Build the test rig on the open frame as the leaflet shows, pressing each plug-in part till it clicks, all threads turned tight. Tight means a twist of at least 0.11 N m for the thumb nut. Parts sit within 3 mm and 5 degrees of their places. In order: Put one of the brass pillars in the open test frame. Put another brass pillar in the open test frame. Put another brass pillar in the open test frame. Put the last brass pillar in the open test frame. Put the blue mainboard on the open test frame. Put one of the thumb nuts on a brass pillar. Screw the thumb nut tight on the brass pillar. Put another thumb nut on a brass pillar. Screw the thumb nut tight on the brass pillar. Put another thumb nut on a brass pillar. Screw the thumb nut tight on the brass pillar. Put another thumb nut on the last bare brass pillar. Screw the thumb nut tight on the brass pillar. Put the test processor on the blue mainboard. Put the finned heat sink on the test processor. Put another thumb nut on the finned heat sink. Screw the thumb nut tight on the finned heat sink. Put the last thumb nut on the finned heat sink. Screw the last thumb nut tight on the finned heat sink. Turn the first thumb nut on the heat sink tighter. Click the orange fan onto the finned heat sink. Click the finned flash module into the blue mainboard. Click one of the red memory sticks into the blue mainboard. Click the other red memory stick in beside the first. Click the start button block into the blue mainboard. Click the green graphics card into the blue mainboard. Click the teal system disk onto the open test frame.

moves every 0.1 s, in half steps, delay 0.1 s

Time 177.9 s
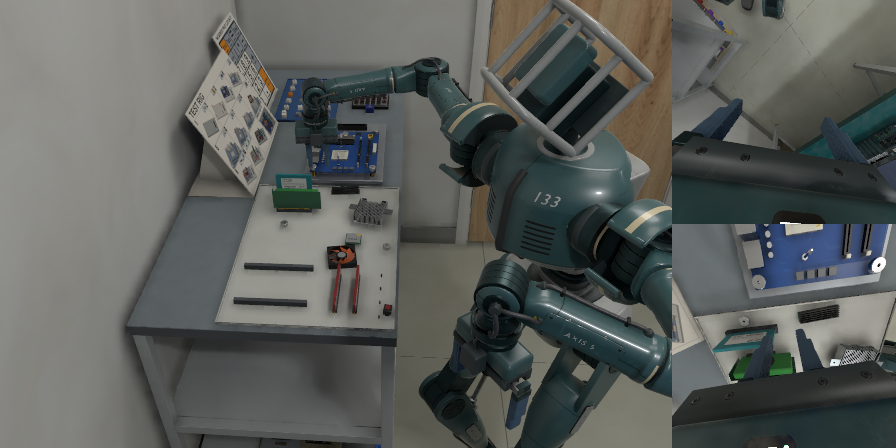C537 R472740624500600500599500510033e549681633 L543701405499600500549500413110e612669381

R436500393500410500500
R436502395500410500500
R443514405498418500500
R452526418498430500500
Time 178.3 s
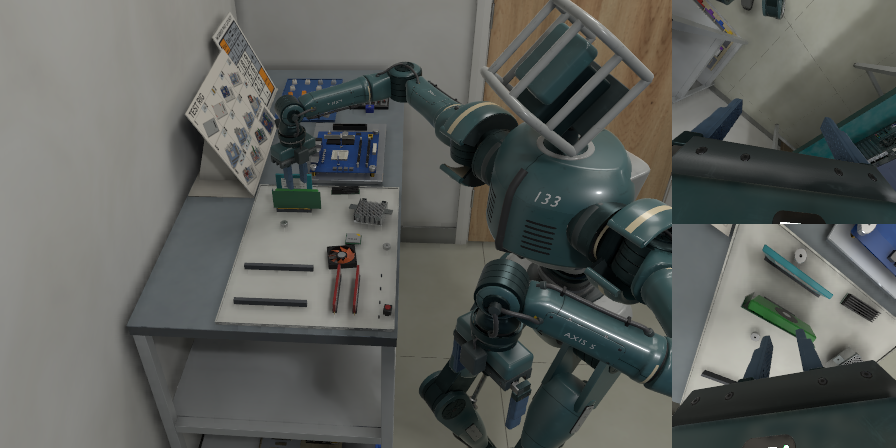C537 R459741602500600500572500570033e531681628 L543701405499600500549500413110e612669381

R463544438498446500500
R474556455500460502500
R485550477500478502500
R493532490
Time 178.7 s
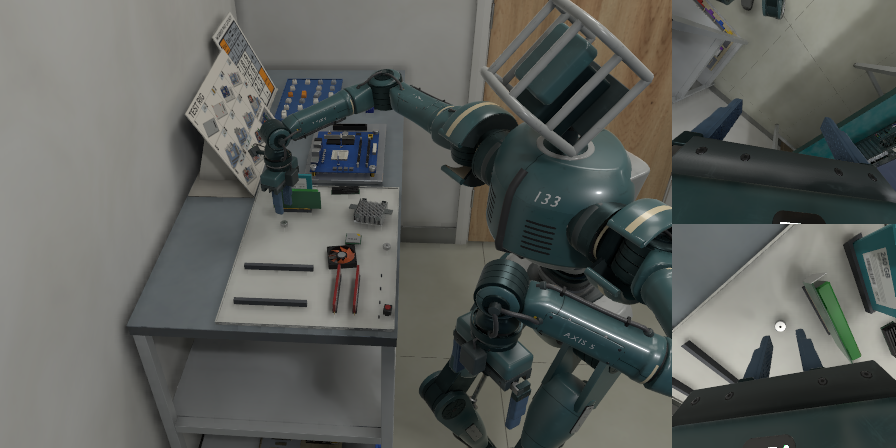C537 R452750590500600500542500591033e519683621 L543701405499600500549500413110e612669381

R498516498498498500500
R500506500
R500502500
hold
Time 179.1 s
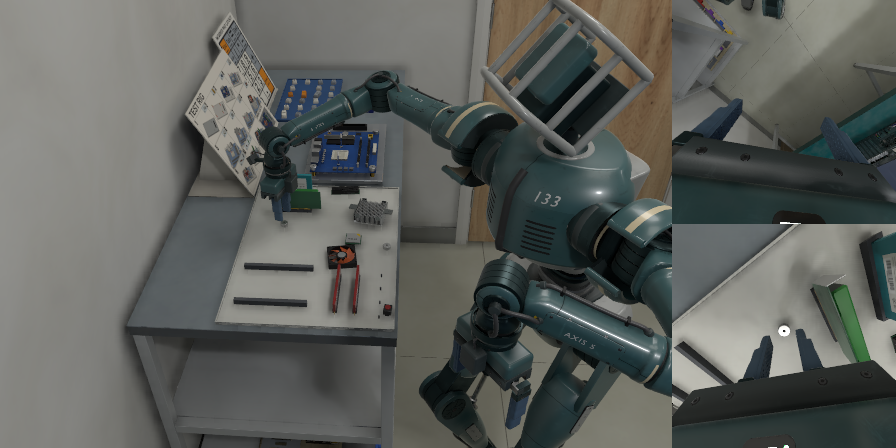C537 R451753589500600499540501592033e518683620 L543701405499600500549500413110e612669381

hold
R500508502
R500516500
R500526500502500500500
R500532500
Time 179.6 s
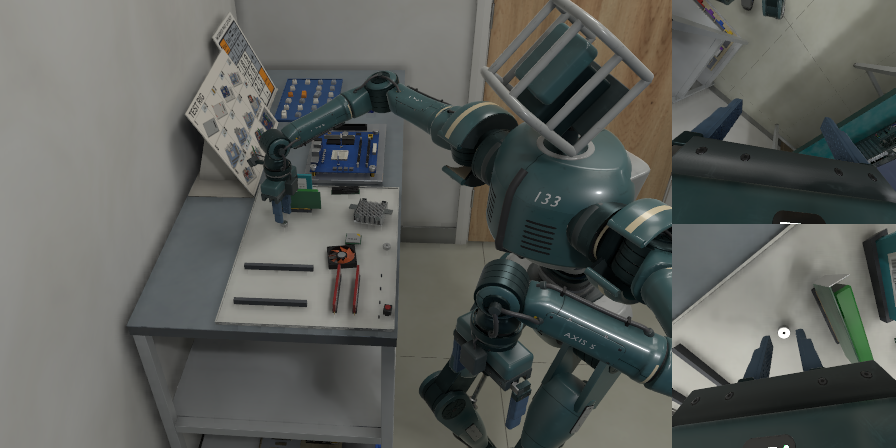C537 R451755589500600499540501592033e518683620 L543701405499600500549500413110e612669381

R500528500
R500520500
R502510500
R500504500
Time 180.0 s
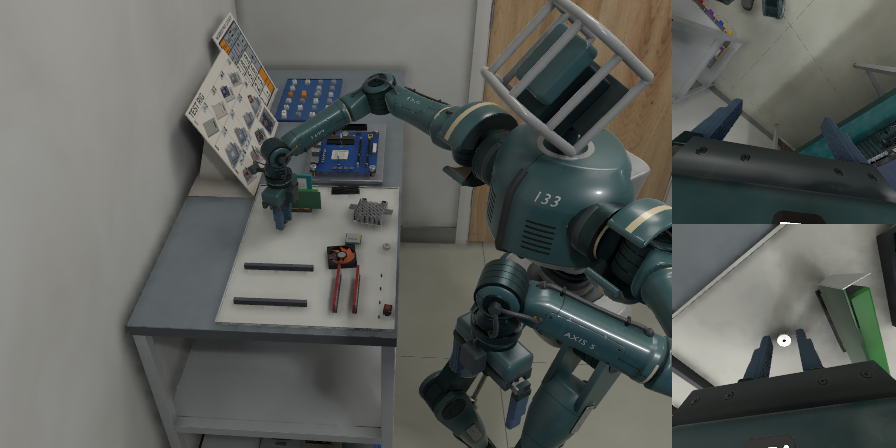C537 R451761589500600499540500592033e516684619 L543701405499600500549500413110e612669381

hold
R500500500500500500467
hold
R500500500
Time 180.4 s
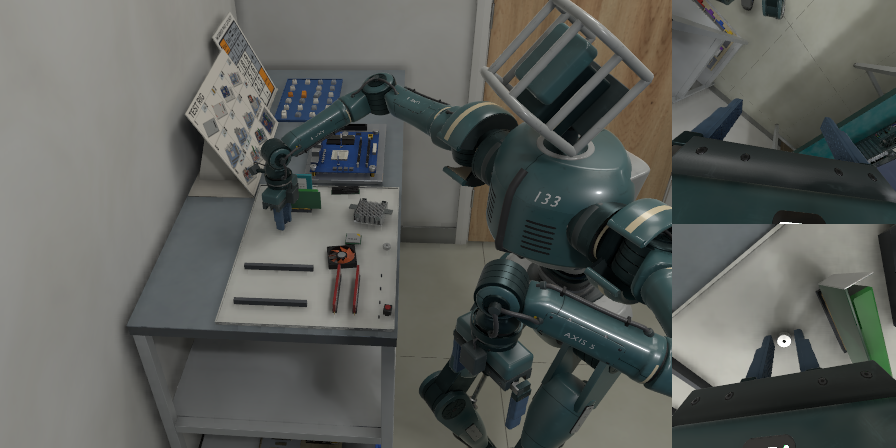C537 R451761589500600499540500592024e516684619 L543701405499600500549500413110e612669381

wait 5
R500502500
hold
hold
R500492500
R500476500
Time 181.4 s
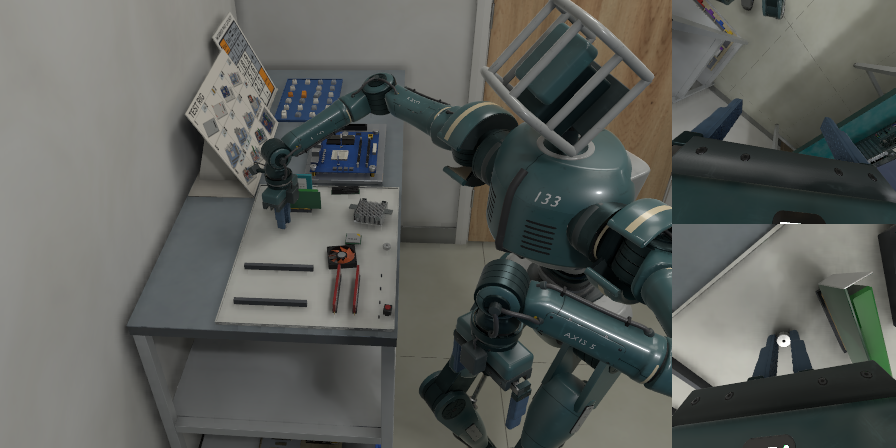C537 R451761589500600499540500592018e516684619 L543701405499600500549500413110e612669381

R500450500
R500432500
R500424500
R500424500
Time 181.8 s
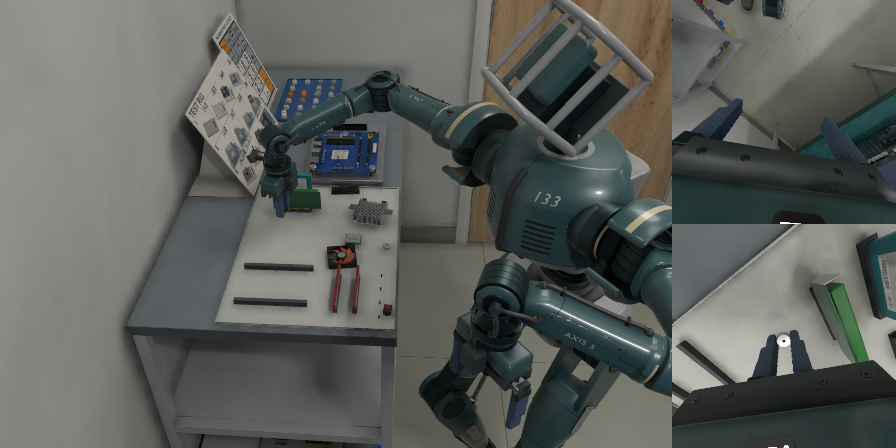C537 R451752589500600499540501592018e518683620 L543701405499600500549500413110e612669381

R500442500
R500466500
R498484500
hold
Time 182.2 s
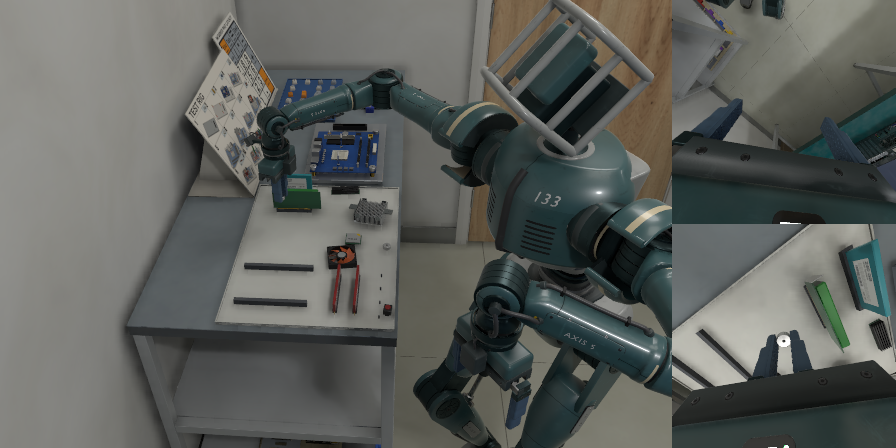C537 R451739589500600500540500592018e519682621 L543701405499600500549500413110e612669381

hold
hold
B498498500
B492493500
B483485500
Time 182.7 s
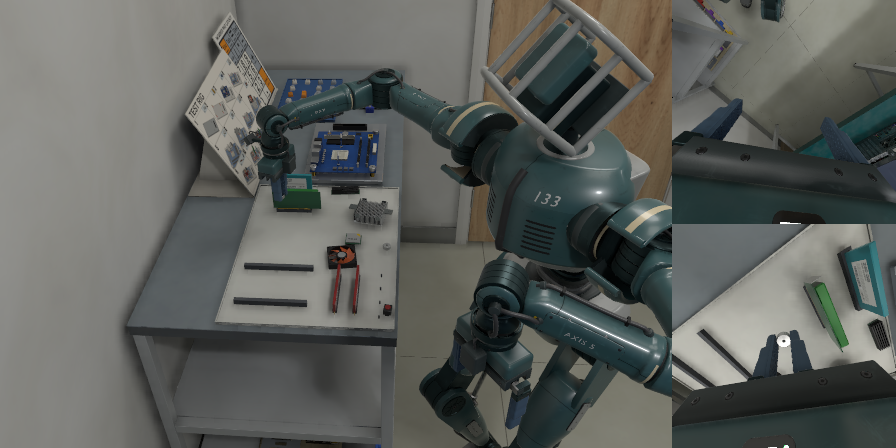C537 R451739590500600500540500592018e519682621 L543701405499600500549500413110e612669381

B474478500
B467472501
B463469501
R502500500 B462467501
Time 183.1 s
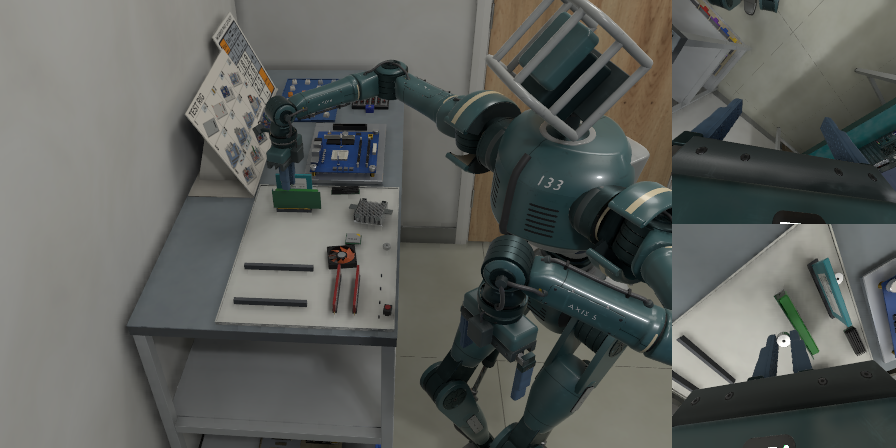C537 R456739604500600500540500592018e523682633 L549701420499600500550500413110e616669393

B462467501
B465469501
B470474500
B477481500
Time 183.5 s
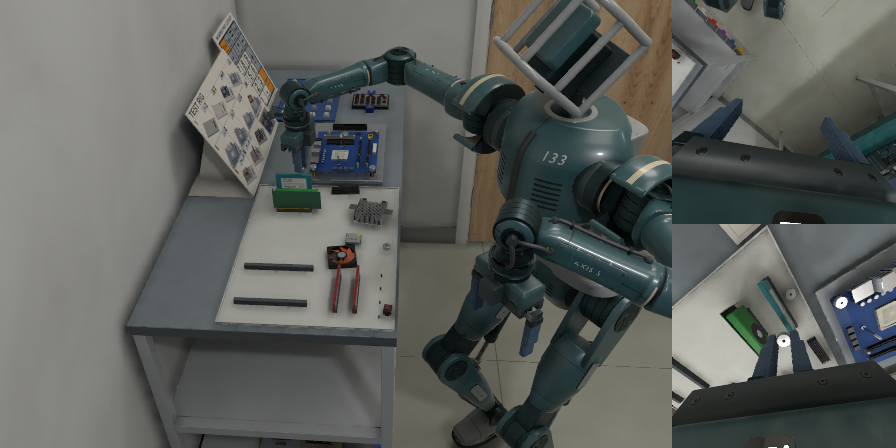C537 R463739623500600499539501592018e530682653 L556701440499600500550500413110e624669413

B485488500
B494495500
hold
hold
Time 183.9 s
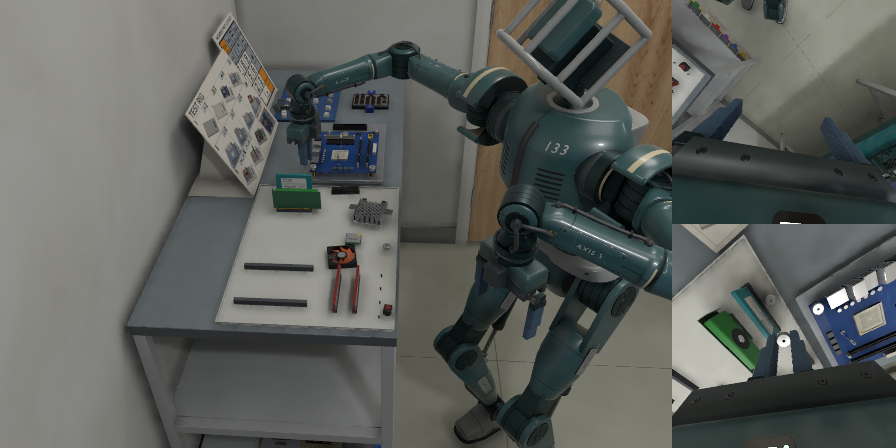C537 R466739630500600499539501592018e533682662 L559701446499600500550500413110e627669422

hold
hold
hold
hold
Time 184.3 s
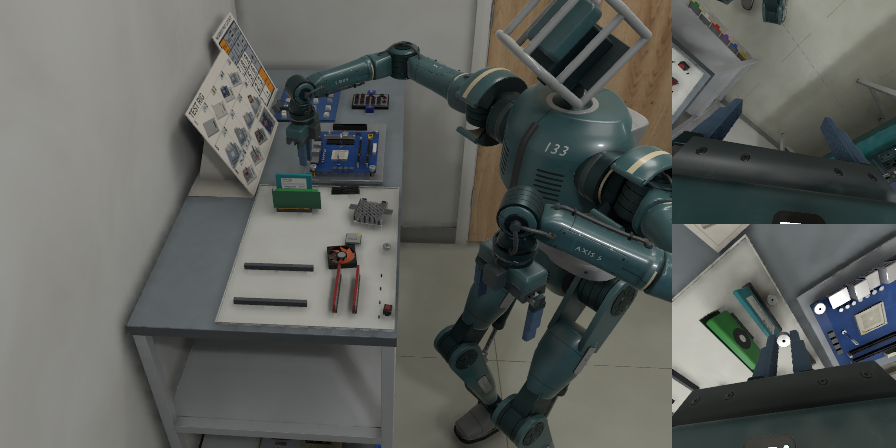C537 R465739630500600500539500592018e533682662 L558701446499600500550500413110e627669421

R502500506500492500500
R503500516500482500500
R506500530500468500500
R510500544500454500500
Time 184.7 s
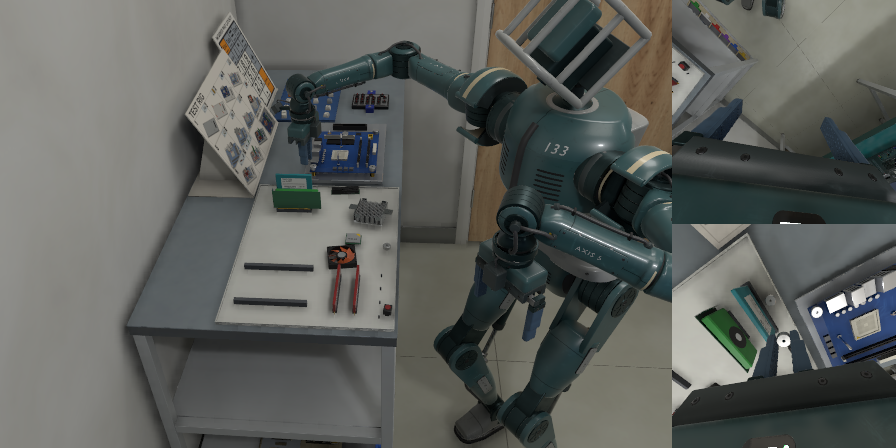C537 R466739631500600500534500594018e534682662 L558701446499600500550500413110e627669422

R513500559500434498500
R514498573500420498500
R514498581500412500500
R516500583500408500500
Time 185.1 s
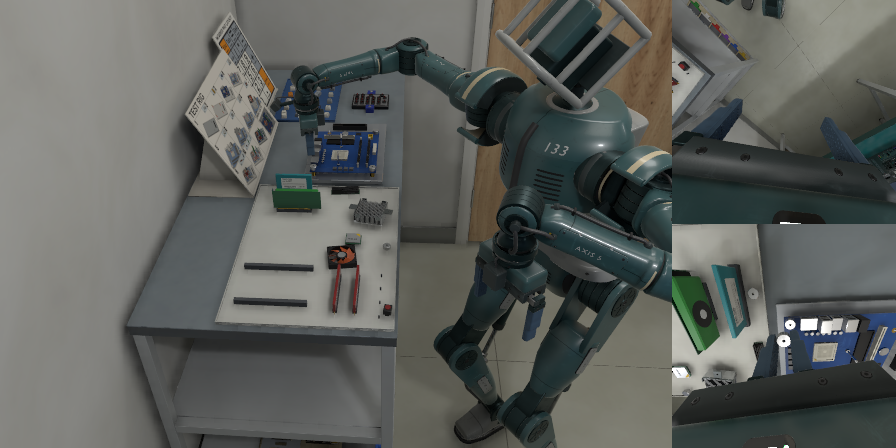C537 R469739645501600500481500598018e539681665 L558701446499600500550500413110e627669422

R516500583502404500500
R514500581502404500500e525498513
R514500581500404498500e521506511
R514500581500404498500e516504507
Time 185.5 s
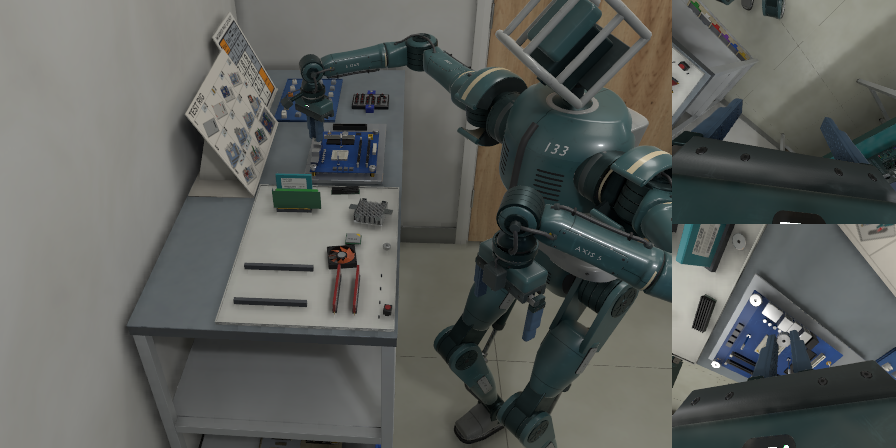C537 R472739660500600501429500570018e546680669 L558701446499600500550500413110e627669422

R514500579500404500500
R514500579500404500500
R516498577500406498500
R516500577500408498500
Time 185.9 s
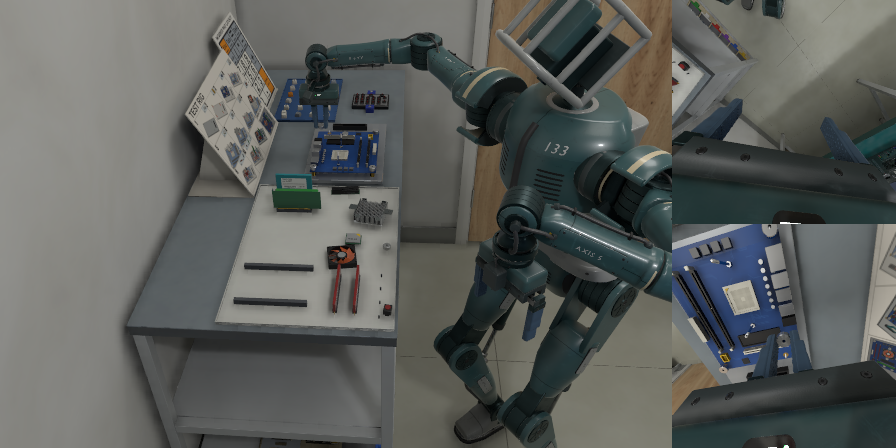C537 R475739680500600500400500500018e549680670 L558701446499600500550500413110e627669422

R516506569500414500500
R513514559500424500500
R511532548500442500500
R508546534500458500500
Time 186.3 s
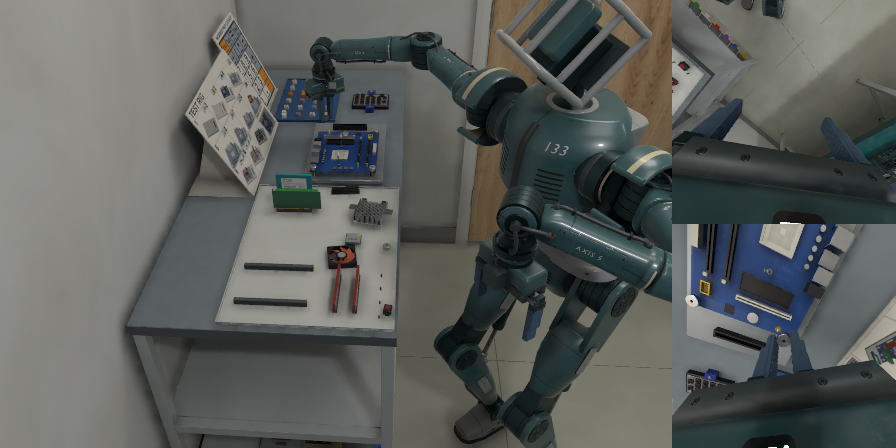C537 R478741694499600499417499445018e549679670 L558701446499600500550500413110e627669422

R505542520502476500500
R502530508502488500500
R500516502500496500500
R500508498
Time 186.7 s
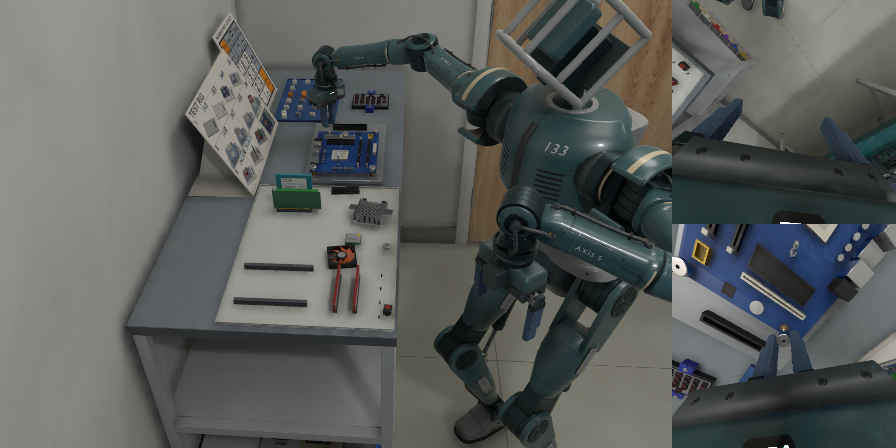C537 R479750697500600500427500432018e547680669 L558701446499600500550500413110e627669422

hold
hold
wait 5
R500504498
R500508498
